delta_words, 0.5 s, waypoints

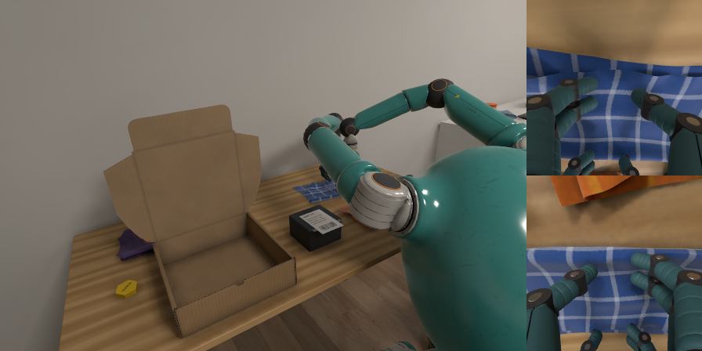R 291 528 1071, 0 100 0, -93 1 -36, 35, tips 0 -27 145, 12 26 146, -12 25 146. L 255 529 1178, 0 100 0, 93 0 36, 35, tips 0 27 146, 12 -26 147, -12 -25 147. Base. Camera 1362, -3 39 92, 100 9 0

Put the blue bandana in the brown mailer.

R down 18 away 1 tipaway 0 open 1t500500500i500500500m500500500 L left 2 down 17 cw 1 open 1t500500499i500500500m500499500 B500500500
